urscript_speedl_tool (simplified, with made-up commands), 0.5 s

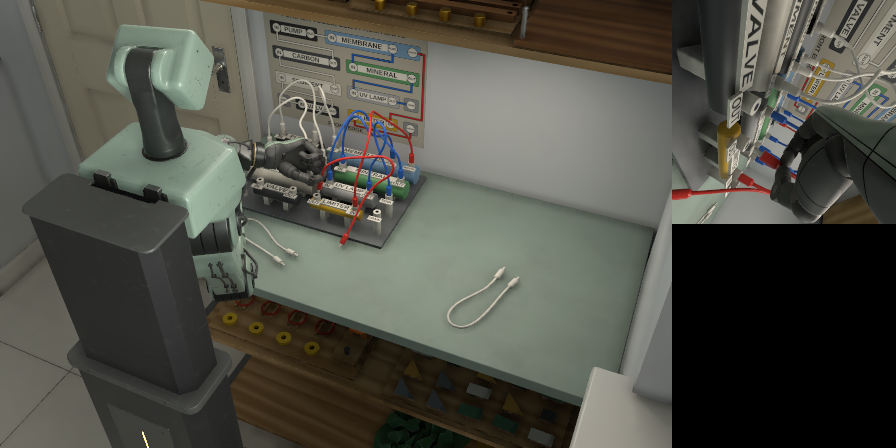R -74 1109 1485, 84 25 -49, 48 7 87, 0, tips 23 45 130, 25 62 131, 8 54 75, -13 52 67. Base. Camera 1249, -3 65 76, 100 4 0

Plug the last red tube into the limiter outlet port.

speedl(in_tool([0.011, -0.005, -0.007, -0.01, 0.16, -0.03]), a=5)
rq_move(255)
set_thumb([0.000, 0.000, 0.000])
set_index([0.000, 0.000, 0.000])
set_middle([0.000, 0.000, 0.000])
set_ring([0.000, 0.000, 0.000])
set_base([0.000, 0.000, 0.000])
